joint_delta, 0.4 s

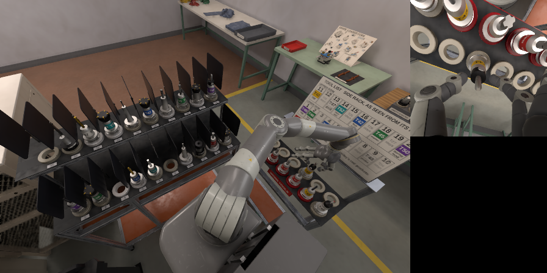R joints 69 94 -78 61 -65 -93 68, -60 -689 967, 0 1 -100, 99 16 0, 45, tips 0 -35 176, 30 124 157, 0 33 178, -30 125 157. Torso joints 980. Base. Head -40 52. Camera -3 107 1842, 47 -40 -79, -64 -77 0

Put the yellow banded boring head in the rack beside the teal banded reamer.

R502513502494506514495470t500515500i500500500m500485500r500500500 B500500500
